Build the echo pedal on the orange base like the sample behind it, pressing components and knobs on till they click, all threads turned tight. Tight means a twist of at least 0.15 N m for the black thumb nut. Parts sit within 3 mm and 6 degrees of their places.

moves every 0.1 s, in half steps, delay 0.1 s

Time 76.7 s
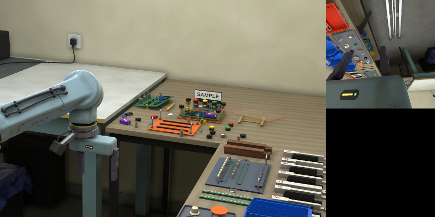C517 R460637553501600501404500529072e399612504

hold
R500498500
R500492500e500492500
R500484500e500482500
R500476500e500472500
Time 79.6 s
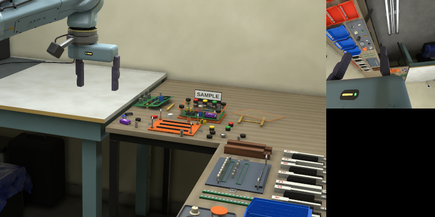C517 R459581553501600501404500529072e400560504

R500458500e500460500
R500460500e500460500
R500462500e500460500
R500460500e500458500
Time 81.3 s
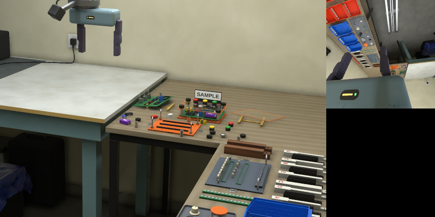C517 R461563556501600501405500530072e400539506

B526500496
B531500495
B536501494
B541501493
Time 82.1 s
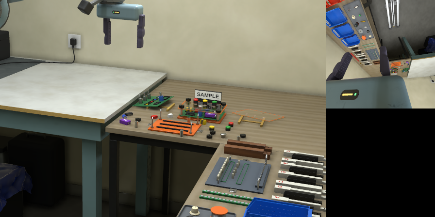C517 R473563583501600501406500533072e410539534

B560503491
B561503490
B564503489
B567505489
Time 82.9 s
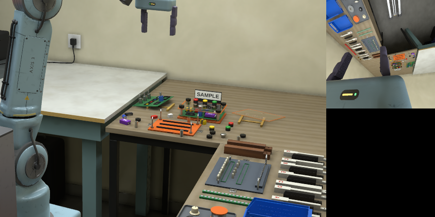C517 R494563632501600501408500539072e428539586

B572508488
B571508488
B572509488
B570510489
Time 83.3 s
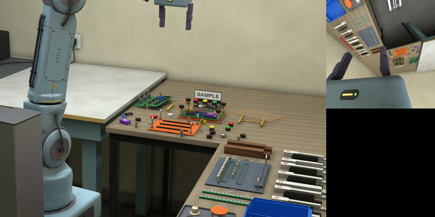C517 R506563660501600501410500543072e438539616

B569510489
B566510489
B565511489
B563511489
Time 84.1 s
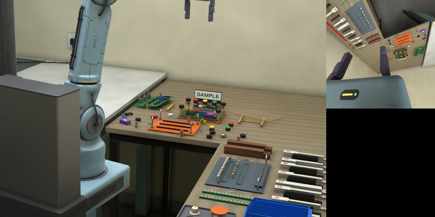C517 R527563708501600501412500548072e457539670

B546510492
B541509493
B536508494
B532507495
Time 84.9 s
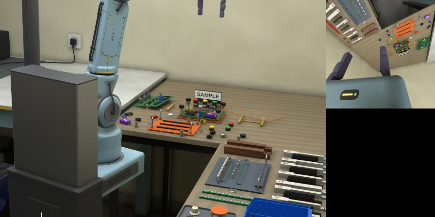C517 R538563735501600500414500551072e468539701

B500500499
hold
hold
hold
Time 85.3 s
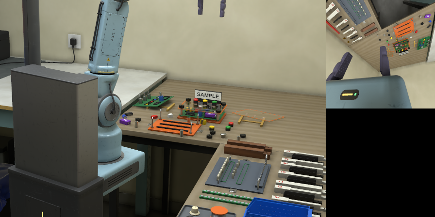C517 R538563735501600501414500552072e468539702

hold
R498500501500500500460
R495496515502498499460
R488496532503496497460
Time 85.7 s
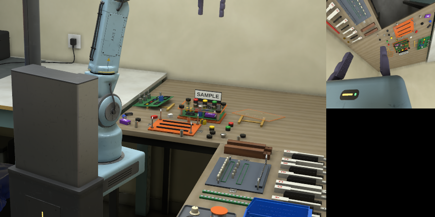C517 R538563736501600501414500552064e468539702

R479518552506494498468
R474544570507492496500
R470556579507490496500
R467560581507490496500
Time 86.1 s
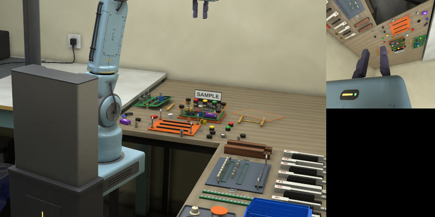C517 R534569749503600505412500547027e467539702

R469560580509492495500
R469560580509492495500
R467560581510490496500
R470560582510490496500
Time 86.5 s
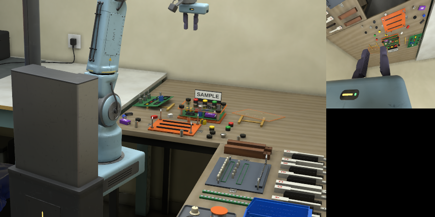C517 R527582766505599511409500541027e465539704

R470560582507490496500
R469560583507490496500
R467560581510490496500
R469560580510490496500
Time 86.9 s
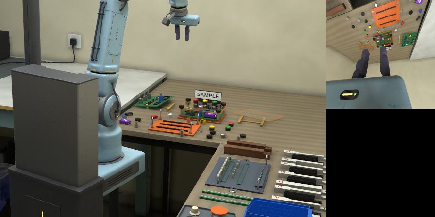C517 R520595785507598518406500534027e466540710

R469560580509492498500
R469560583509492498500
R469560580510490496500
R469558580510490496500
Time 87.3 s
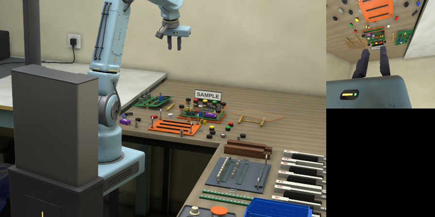C517 R513609803507597525404500527027e468542720

R469558580509490498500
R469558583510490499500
R470558582510490499500
R470558579509490498500
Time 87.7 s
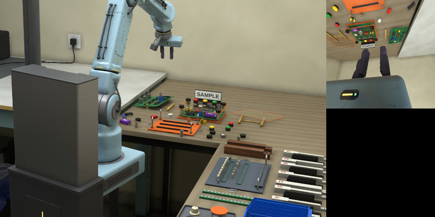C517 R507622821506595532402500520027e470547732

R469560580509490498500
R469560583511492498500
R469558583511492498500
R467558581510490499500
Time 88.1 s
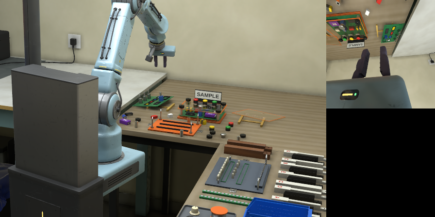C517 R500635839505592539401500513027e472554746

R470560582510490499500
R470558582510490499500
R469558580510490499500
R469558580510490499500
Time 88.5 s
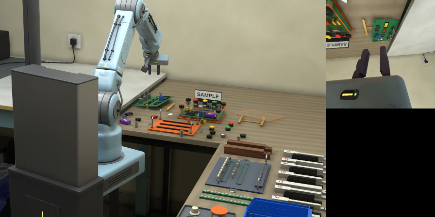C517 R492648857502589545400500505027e474565760

R470558582510490499500
R469558583510490499500
R469558580508492501500
R472556575508492501500
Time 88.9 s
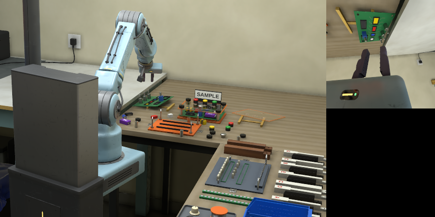C517 R485661874498586551400500498027e474580773

R481552554507492499500
R491542529
R498524513
hold
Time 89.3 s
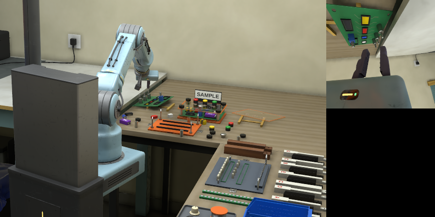C517 R481671884496584554400500494027e473594782

R503500500
hold
hold
hold
R490498506496498490500
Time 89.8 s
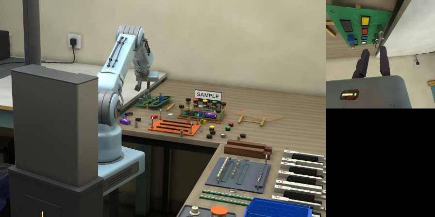C517 R482672884496584554400500494027e474595783

R479498510494498481500
R472518511494498481500
R482536507494500484500
R491532505
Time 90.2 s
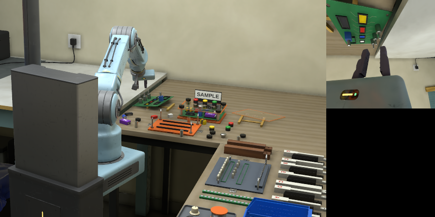C517 R478673886504585552401510492027e466598785

hold
hold
hold
hold
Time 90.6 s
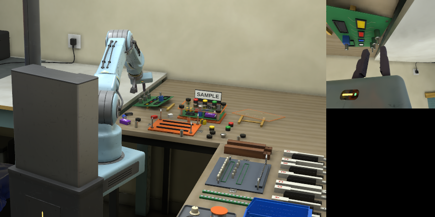C517 R477677887508586550401513492027e463601787

hold
R501514507
R499528514500498500500
R500534518
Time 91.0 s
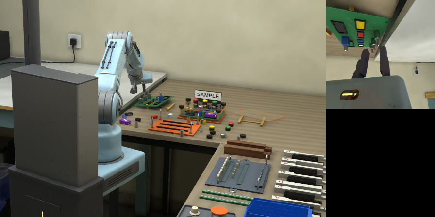C517 R477679888508586550401513492027e463602787

R501532520
R504532520
R504534520
R503532519
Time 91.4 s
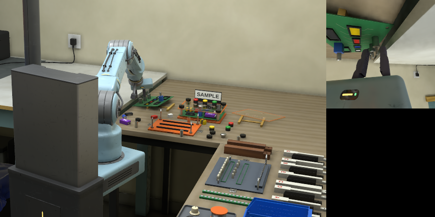C517 R477686892507586550401513492027e464611790

R503528516
R504518510
R504508505
R503500503
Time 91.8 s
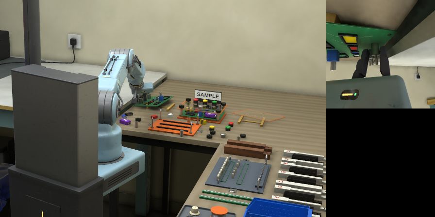C517 R478691895507586550401513492027e464621792

hold
hold
hold
R500500500502500499473
hold
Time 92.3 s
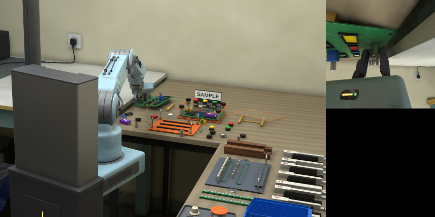C517 R478691895507586550401513492027e465621792

hold
hold
hold
hold
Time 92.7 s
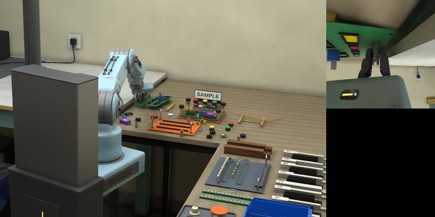C517 R478691895508586551401514492017e464621792

hold
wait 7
R500498497
R502494493
R504494486
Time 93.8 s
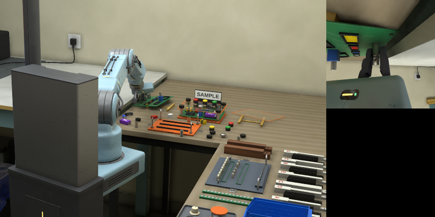C517 R478691895508586551401514492017e464620792

R506494482
R505482485
R502454493
R510442481500510500500
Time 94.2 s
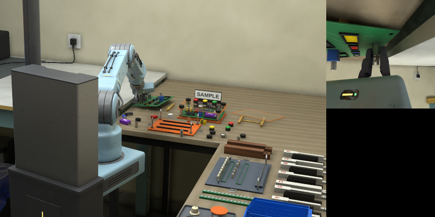C517 R479689892507586551401513492017e465614791

R527446455501530502500
R543462428501548504500
R553476412501556504500
R558486405504560505500
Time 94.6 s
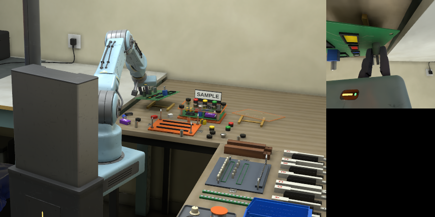C517 R484679883516586549401511512017e461599786

R556488403505562503500
R556488403504564502500
R556488403504564502500e439476481
R555490402507562502500e444484485
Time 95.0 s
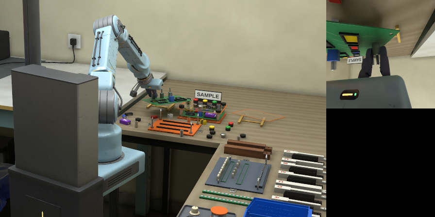C517 R496676862533585540417507555017e451587780

R555488402506562500500
R555488402506562500500
R554490403506562500500
R544498417504552499500
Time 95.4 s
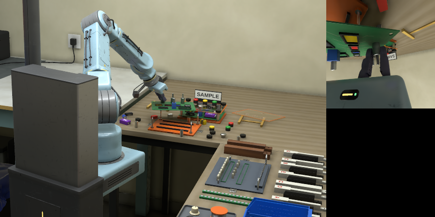C517 R508674841547584525450501587017e441583777

R528514444503536497500
R515520471500520497500
R506512489
hold
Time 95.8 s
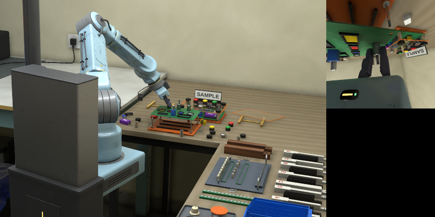C517 R515675828553584514477499597017e436586778

R500500500
hold
hold
hold
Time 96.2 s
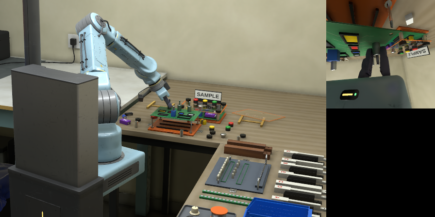C517 R515676828553584513477499597017e436587778

R497504503
R494510505498498501500
R494510505
R500508503499498498500
R500506500
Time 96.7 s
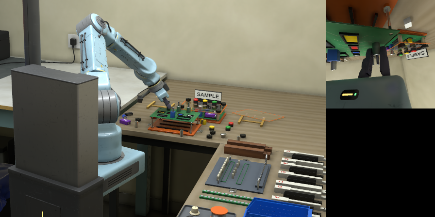C517 R514678828553584513476500597017e437587778

R500506500
hold
R502500499500500500500
hold
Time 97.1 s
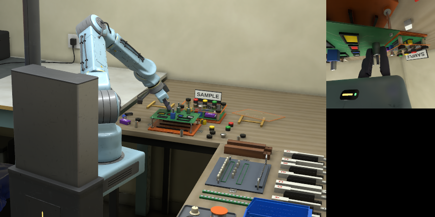C517 R514679828553584513476500597017e436588779

hold
hold
R500502500
R499506498
R499510498
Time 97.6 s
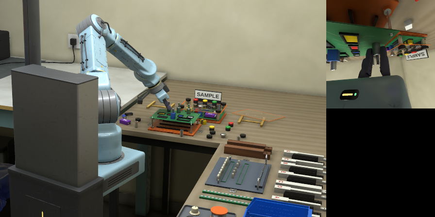C517 R514679828553584513476500597017e437588779

R499512498500500500500
hold
R500504500
hold
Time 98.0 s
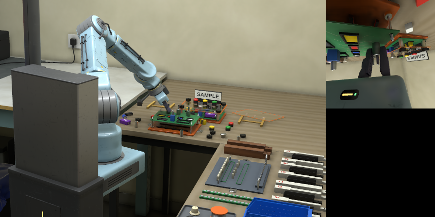C517 R514681828553584514476499597017e437589780

hold
hold
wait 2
R500518500
R500538500
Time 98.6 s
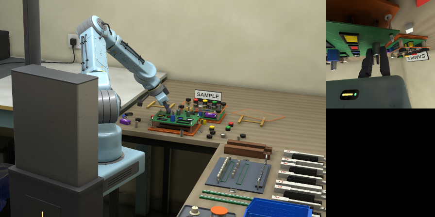C517 R514682828553584514476499597017e437589780

R500538500
R499522498
R499508498
R500502500
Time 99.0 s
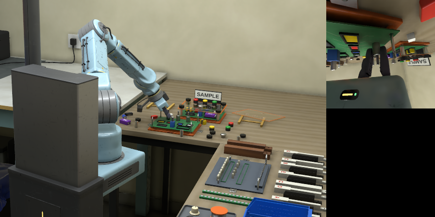C517 R514689828553584514476499597017e438594782

hold
hold
R500500500500500500510
R500500500500500500508
hold
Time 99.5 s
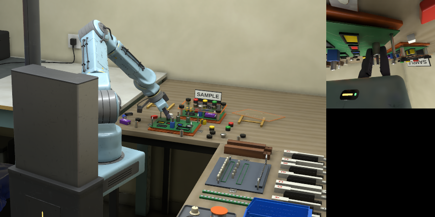C517 R514689828553584514476499597017e438594782

hold
hold
R500500503
R498484504
R500454503
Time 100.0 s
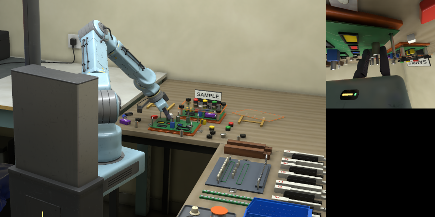C517 R514689829553584514476499597025e438594782

R501436507498496504500
R500438518496490514500
R503462537491482526500e569462488
R503500556486474539500e606492506
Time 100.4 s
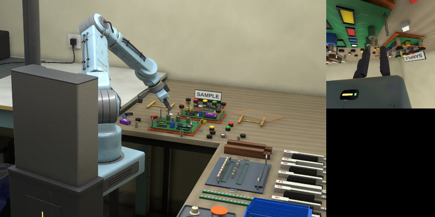C517 R514677831548586514473499596025e441586778

R503526564483468544500e619522518
R504528563481468543500e612546525
R502524557480472538500e600564527
R501532544482478531500e580572526
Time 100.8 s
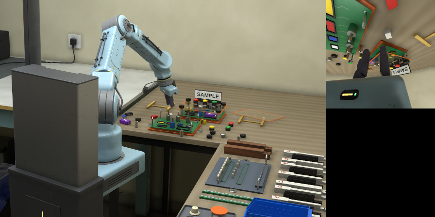C517 R515679843518598510453500588025e463589781

R502538530487484522500
R499530517492490512500
hold
R501502502
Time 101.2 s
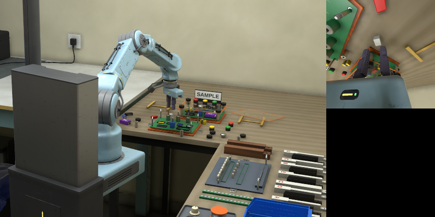C517 R515686850500600501442500582025e476603785

hold
R500502500
hold
hold
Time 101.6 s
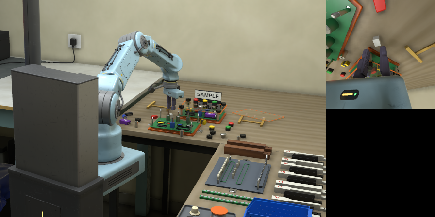C517 R515686850500600501442500581025e476603785

hold
R499516498
R497530500
R497538500500498500500
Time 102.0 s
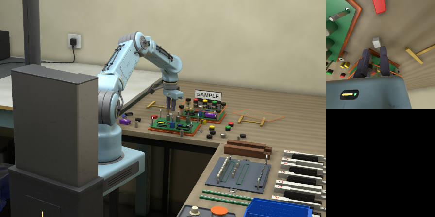C517 R515688850500600501442499582025e476604786

R500532500
R502522499
R502510499
hold
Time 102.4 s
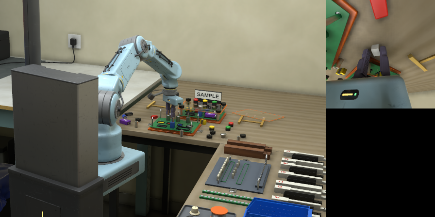C517 R515694850500600501441499581025e477607787

hold
hold
R500498500500500500475
hold
hold
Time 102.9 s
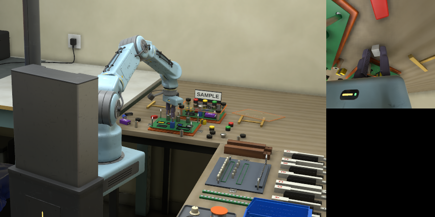C517 R515694850500600501441499581021e477607787

hold
hold
hold
R503488497500502500500
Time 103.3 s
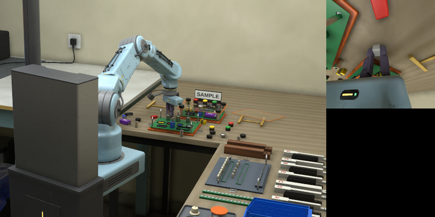C517 R515694850500600501441499581014e477607787

R505464493500504500500
R515448474500516500500
R529450445500536500500
R541456425500548500500
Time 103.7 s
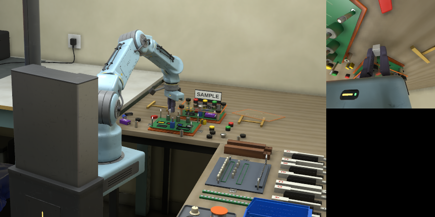C517 R517686846500600501449499586014e476602785

R545456418500550500500
R544458419500550500500
R544458422498552501500
R544460422498552501500
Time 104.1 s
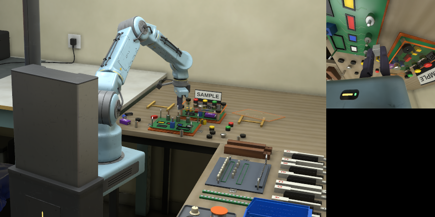C517 R527677828500600501486499599014e477588778

R544464422500550500500
R539484429500546500500
R531518441500536500500e506500498
R521548463500524500500e508520512
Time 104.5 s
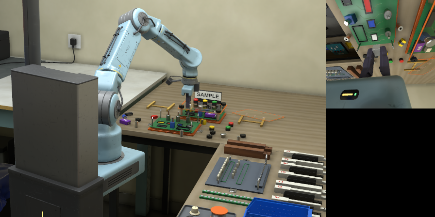C517 R536672812500600502521498598014e478579772

R510560484499512498500e513530518
R503560495e513530518
R500556500e512530516
R498538501e508522512
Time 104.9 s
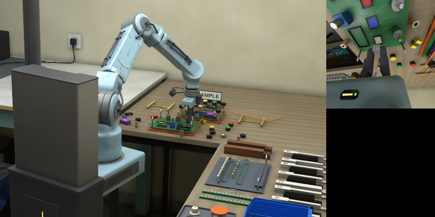C517 R538685809501600501529499596014e480585775

R500516500
hold
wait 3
R498502501
R497506503498498501500
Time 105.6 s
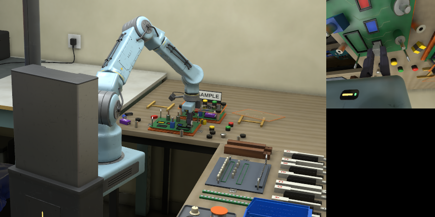C517 R538688809501600501529499596014e481587776

R497508503
R500508500
R500506500
R500504500
